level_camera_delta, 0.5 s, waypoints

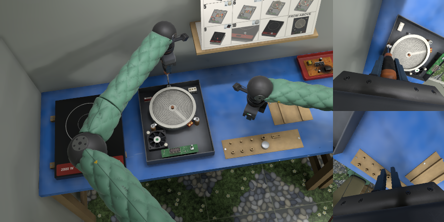R 277 1297 648, 0 100 0, 45 0 89, 14. L -54 1210 834, 0 100 0, 29 0 -96, 29. Base. Camera 1415, -4 89 46, 100 5 0

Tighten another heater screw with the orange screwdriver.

R500500500 L501499500500385500471 B500500500
